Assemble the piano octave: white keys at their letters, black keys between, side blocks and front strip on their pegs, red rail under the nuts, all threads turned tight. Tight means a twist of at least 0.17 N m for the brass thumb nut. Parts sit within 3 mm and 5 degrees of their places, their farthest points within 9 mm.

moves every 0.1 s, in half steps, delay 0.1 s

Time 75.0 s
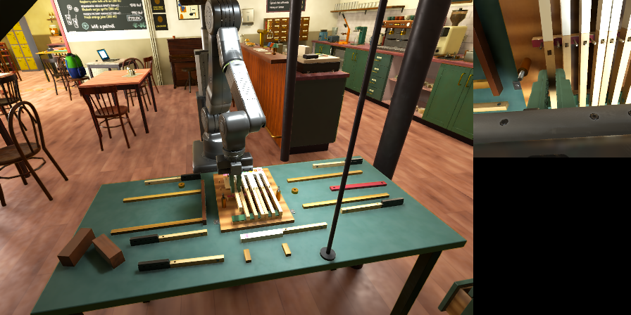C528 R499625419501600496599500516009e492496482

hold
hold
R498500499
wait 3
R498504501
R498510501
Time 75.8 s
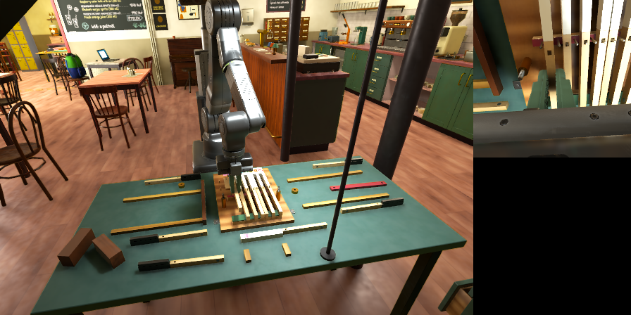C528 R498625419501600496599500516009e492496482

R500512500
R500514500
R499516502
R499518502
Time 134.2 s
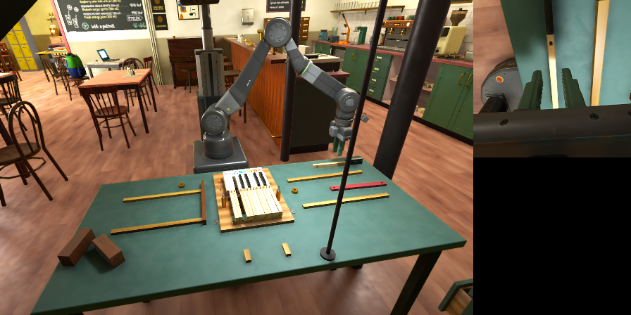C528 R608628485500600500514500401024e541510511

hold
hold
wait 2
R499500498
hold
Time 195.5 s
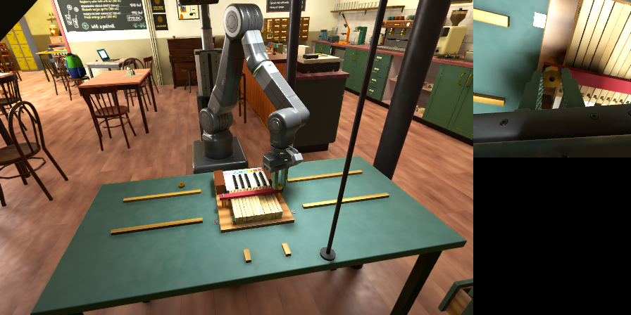C528 R536625424500600500409500458023e508500483

R499504502501582498500
R499504502501602498500
R499504502500610500500
R499504502500610500500
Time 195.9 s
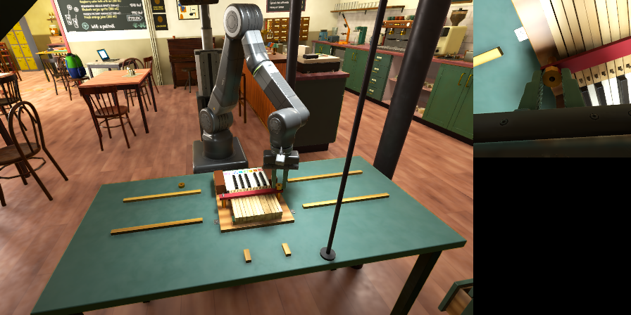C528 R536625424500600500402500522023e508500483

R499504502501610498500
R499504502501612498500
R499502502500612500500
R499502502500610500500
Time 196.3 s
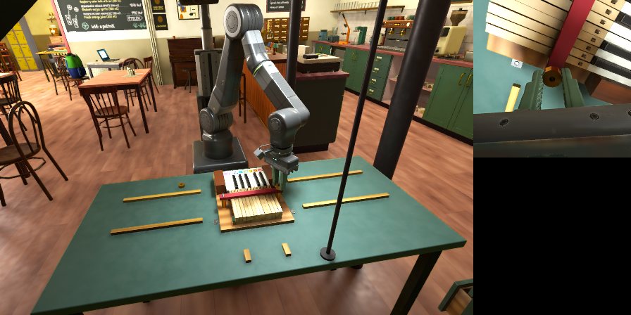C528 R536625424500600500450500587023e508500482

R499502502498610499500
R499502502498612499500
R499502502498612499500
R499502502499610498500
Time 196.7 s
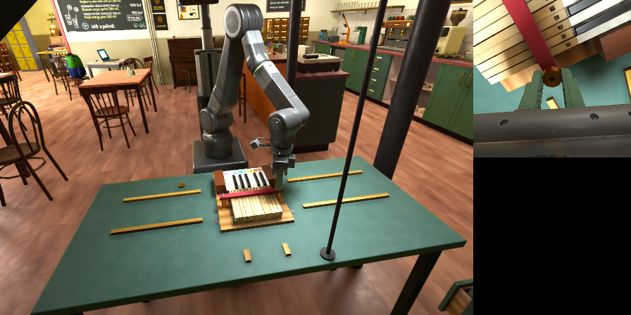C528 R536625424500600500531500595023e509500483

R499502502498610499500
R499502502500612500500
R499502502500612500500
R499502502500610500500
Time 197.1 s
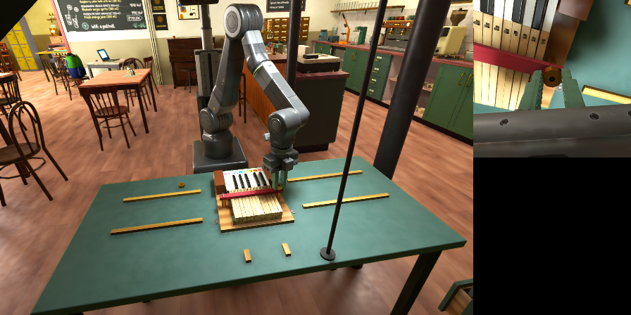C528 R536625424500600500591500541023e508500482

R499502502500610500500
R499502502500612500500
R499502502500612500500
R499502502500610500500
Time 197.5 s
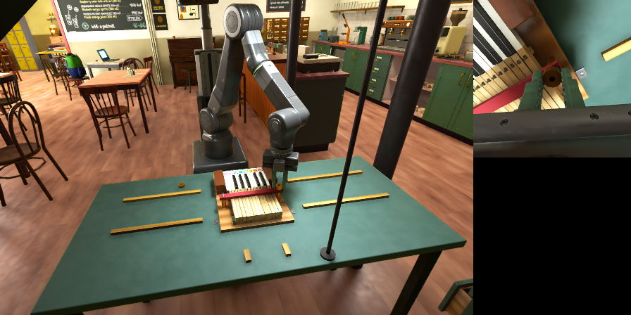C528 R536625424500600500592500460023e508500482

R499502502500610500500
R499502502500612500500
R499502502500612500500
R499502502500610500500
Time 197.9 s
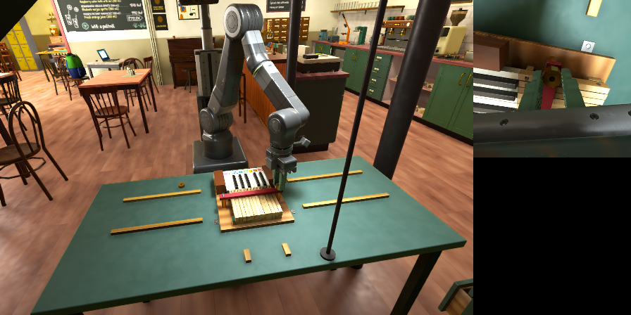C528 R536625424500600500532500405023e508500482

R499502502500610500500
R499502502500608500500
R499502502500588500500
R499502502500564500510
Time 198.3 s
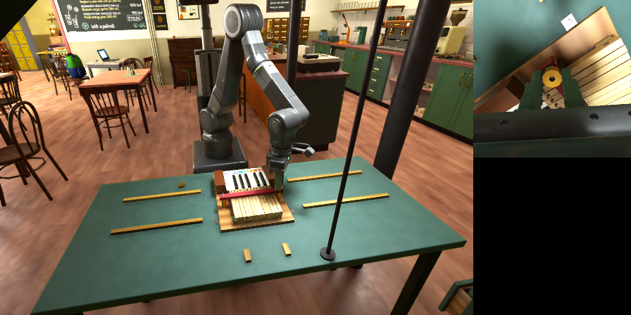C528 R536625424500600500455500411023e508500482

R499502502500536500509
hold
hold
hold
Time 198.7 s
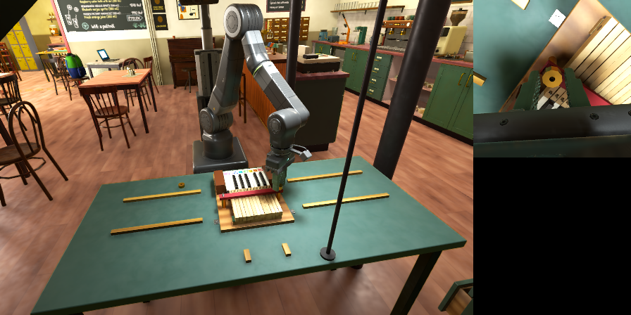C528 R536626425500600500436500423033e508500482

hold
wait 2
R498498499500472500500
R498498499500444500500
R499498502500422500500
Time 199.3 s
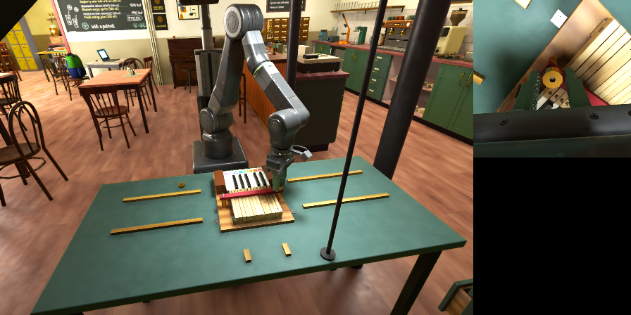C528 R536626424500600500443500418032e509500482

R499498502500406500500
R499500502500398500500
R498500501500396500500
R498498501500396500500
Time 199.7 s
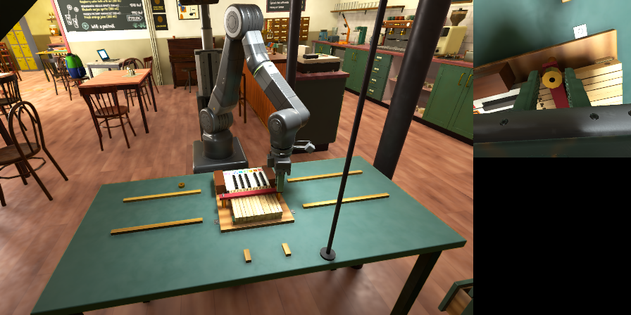C528 R536626424500600500507500400032e509500482

R498498501500398500500
R499500502500398500500
R499500502500398500500
R498498499500398500500
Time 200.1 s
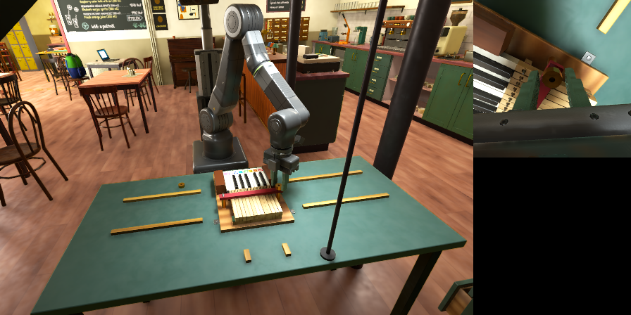C528 R536626425500600500575500434032e509500482

R498498499500398500500
R499498502500396500500
R499498502500396500500
R498498501500398500500
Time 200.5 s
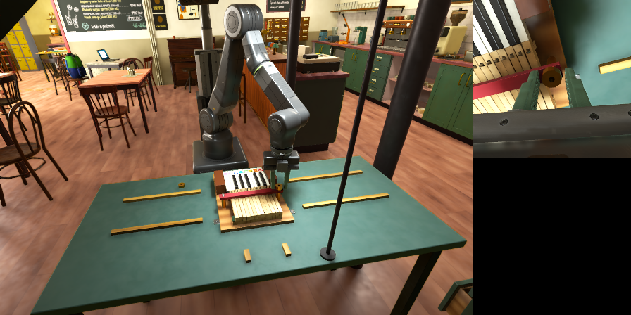C528 R536626424500600500600500506032e509500482

R498500501500398500500
R499500502500398500500
R499500502500398500500
R498498501500398500500
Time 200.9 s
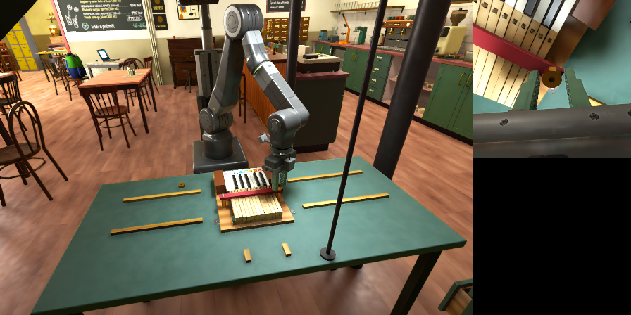C528 R536626425500600500567500575032e509500482

R498498501500396500500
R500498500500396500500
R500500500500398500500
R498500501500398500500
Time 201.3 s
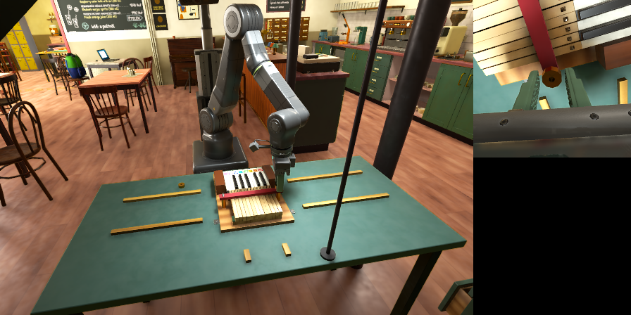C528 R536626424500600500494500600032e509500482

R498498501500398500500
R499498502498398499500
R499498502498396499500
R498498501500396500500
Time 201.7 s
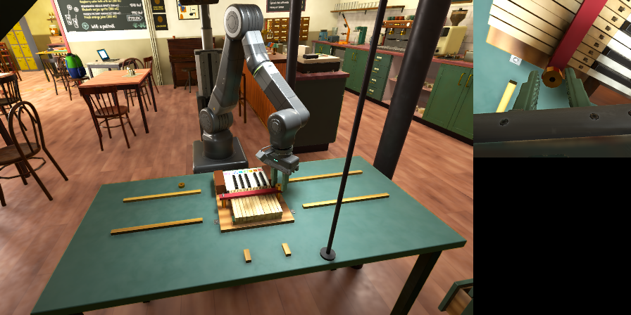C528 R536626424500600500426500567032e509500482

R498498499500398500500
R500500500500398500500
R499500502500400500500
R498498501500418500500
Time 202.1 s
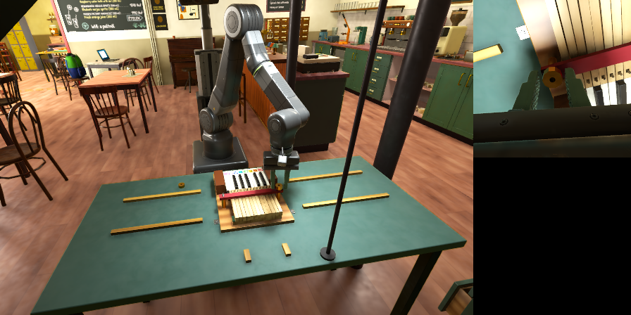C528 R536626424500600500400500495032e509500482

R498498501500440500500
R499498502500466500500
hold
hold
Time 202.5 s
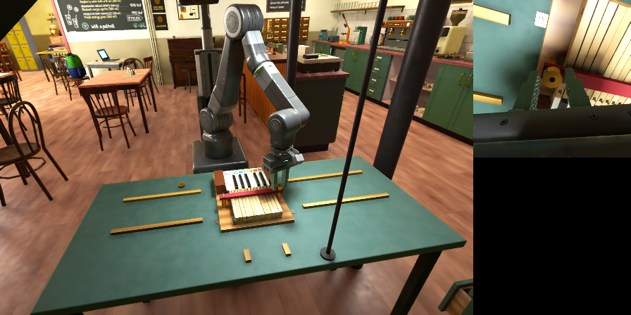C528 R536626424500600500413500450032e509500482

R498500501498502499493
hold
R498500501500500500500
R500500500500500500493
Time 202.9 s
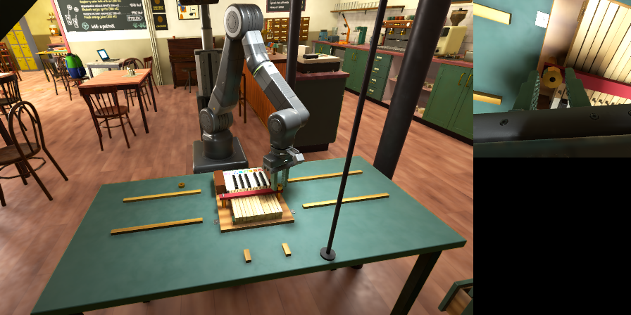C528 R536626425500600499413500450026e509500482

hold
hold
R500500500500500500493
R500500500500500500504
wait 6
R500500500500526500500
R500500500500556500500
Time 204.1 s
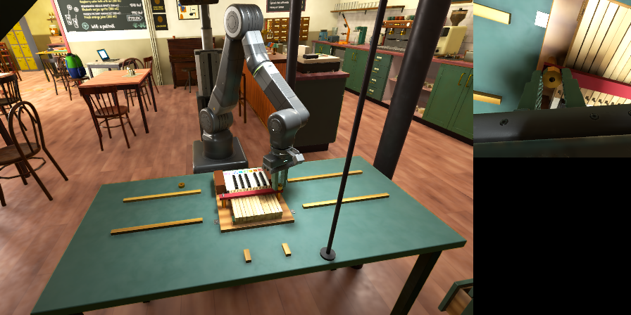C528 R536626425500600500413500450024e509500482

R500500500500580500500
R500500500500596500500
R500500500500604500500
R500500500500604500500
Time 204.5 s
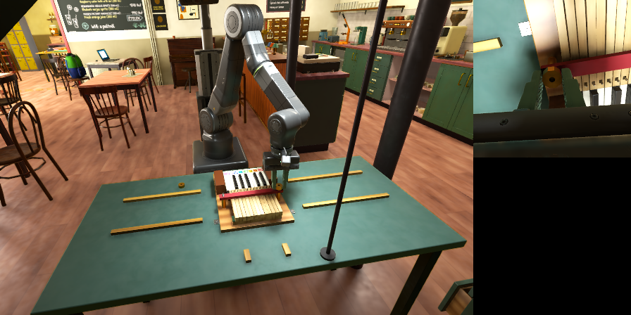C528 R536626425500600500400500504024e509500482

R500500500498604499500
R500500500498604499500
R500500500501604498500
R499500502499604498500
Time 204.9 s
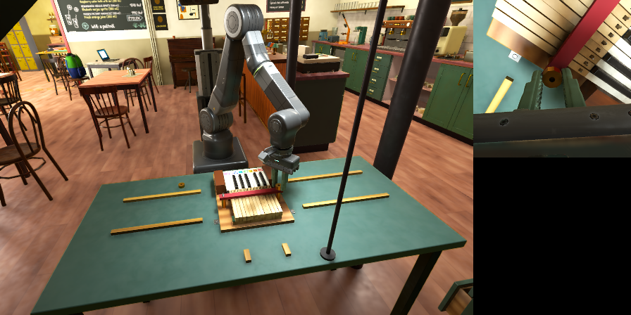C528 R536626425499600500432500573024e509500482

R499500502498602499500
R499500502500602500500
R499498502500602500500
R499498502498604499500
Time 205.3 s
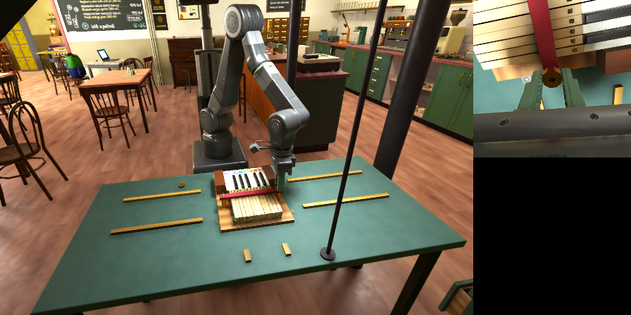C528 R536626424500600500503500600024e509500482

R499498502498604499500
R499498502500602500500
R499498502500602500500
R499498502500602500500
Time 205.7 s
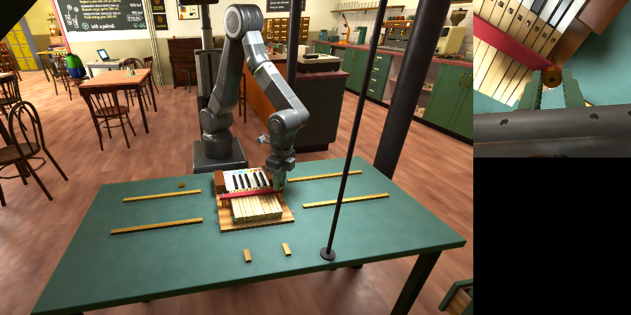C528 R536626424500600500573500568024e509500482

R499498502500604500500
R499498502500604500500
R499498502500602500500
R499498502500602500500
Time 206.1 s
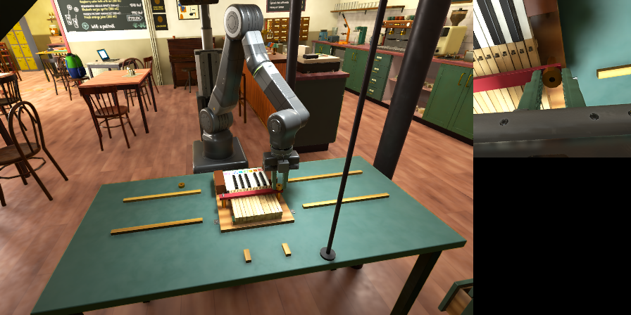C528 R536626424500600500600500497024e509500482

R499498502500604500500
R499498502500604500500
R499498502500602500500
R499498502500602500500
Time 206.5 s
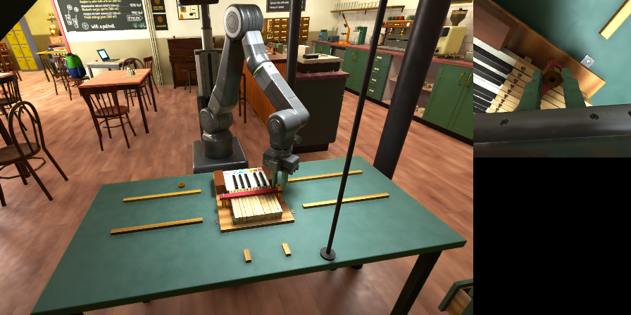C528 R536626424500600500569500427024e509500482

R499498502500602500500
R499498502500602500500
R499498502500604500500
R499498502500600500500
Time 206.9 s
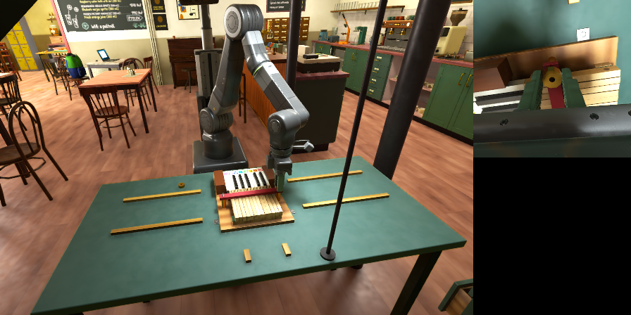C528 R536626424500600500498500400024e509500482

R499498502500582500500
R499498502500560500510
R500498500500534500508
hold
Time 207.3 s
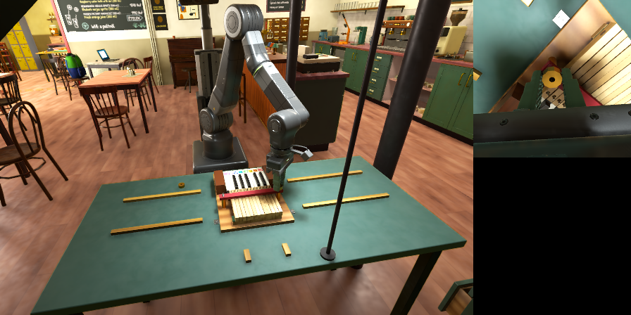C528 R536626425500600500440500420024e509500482

hold
hold
hold
hold
hold
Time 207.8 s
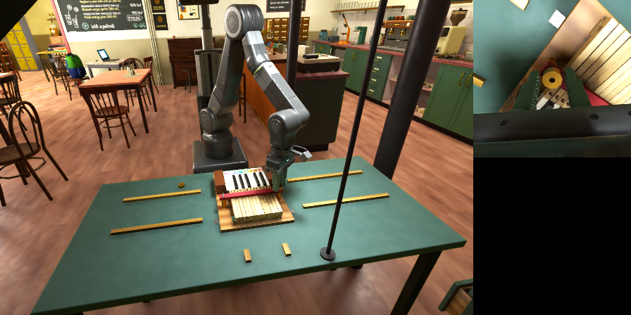C528 R536626424500600500436500423032e509500482

R499498502500474500500
R499498502500444500500
R498498501500420500500
R498500501500404500500
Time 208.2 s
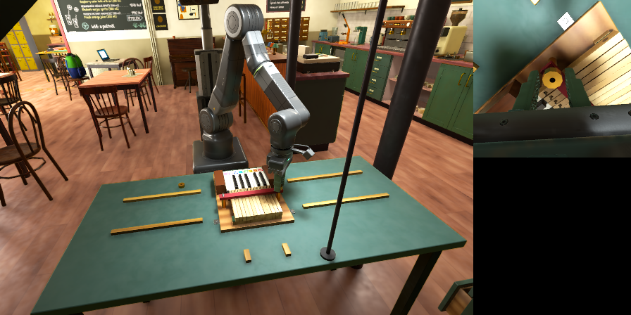C528 R536626424500600500460500408032e509500482

R498500501500398500500
R499498502500398500500
R499498502500398500500
R498498501500398500500
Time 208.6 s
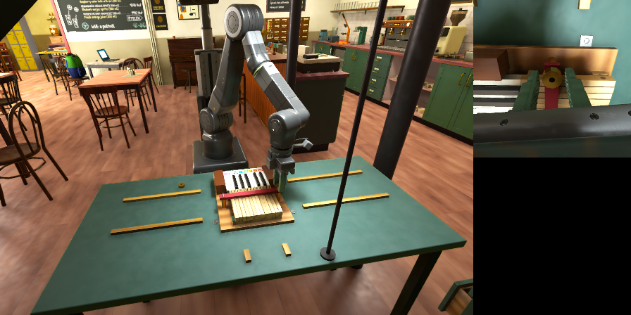C528 R536626424500600500535500406032e509500482

R498498501500398500500
R499498502500396500500
R499500502500396500500
R498500499500398500500
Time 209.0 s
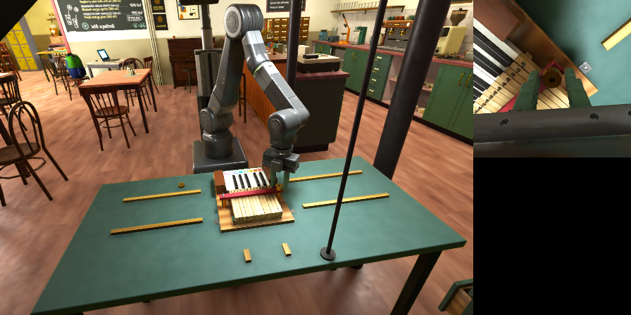C528 R536626425500600500591500459032e509500482

R498498499500398500500
R499498502500398500500
R499498502500398500500
R498500501500396500500
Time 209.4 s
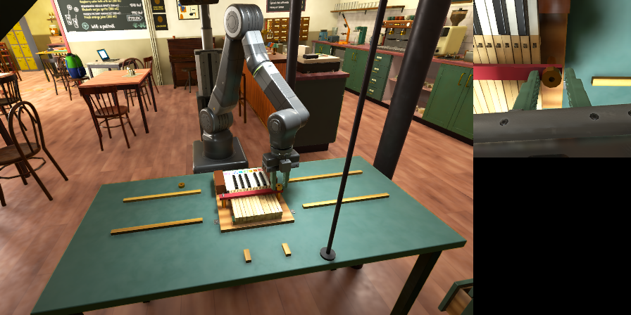C528 R536626425500600500594500534032e509500482

R498500501500396500500
R499498502500398500500
R500498500499398502500
R498498499499398502500
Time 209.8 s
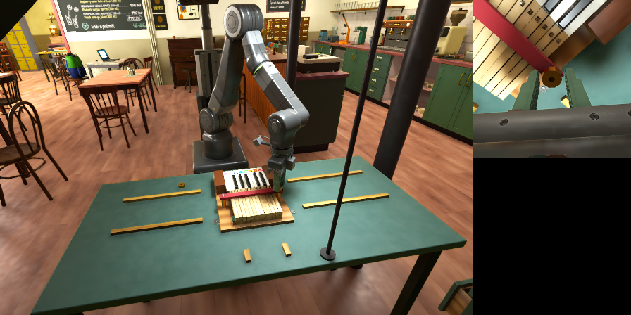C528 R536626424500600500542500591032e509500482

R498500501500398500500
R498498501500396500500
R499498502500396500500
R499498502500398500500
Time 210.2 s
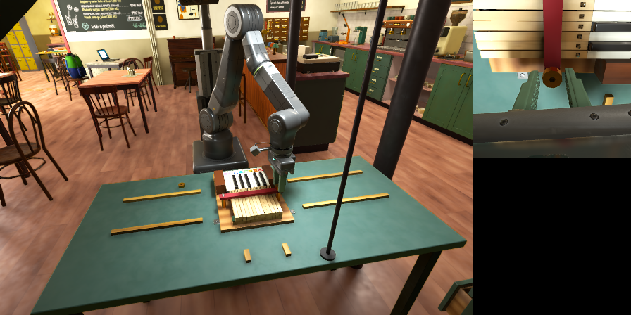C528 R536626424500600500466500594032e509500482

R499500502500398500500
R498500501500398500500
R498498501500398500500
R498498501500396500500
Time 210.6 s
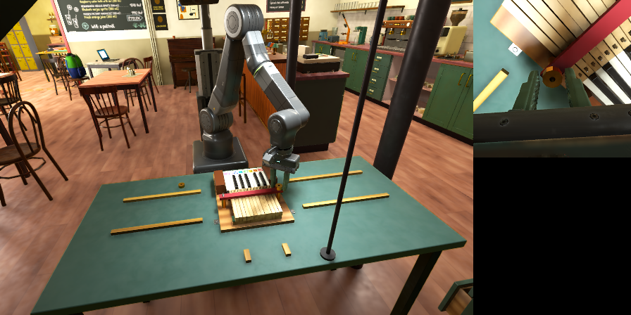C528 R536626424500600500410500543032e509500482

R499498502500396500500
R500500500500400500500
R500498500500418500500
R498498501500440500500
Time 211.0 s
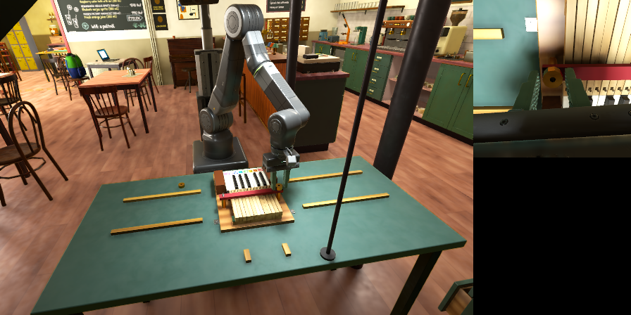C528 R536626424500600500405500469032e509500482

R498498501500468500500
R498500501500490500500
hold
R499498502501500498493
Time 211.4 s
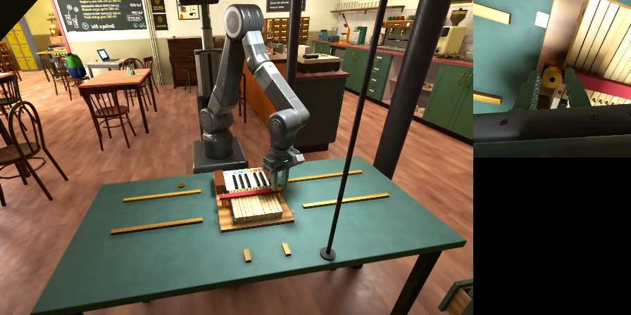C528 R536626424499600500413499450032e509500482

R499498502
R498500501
hold
R500500500500500500493
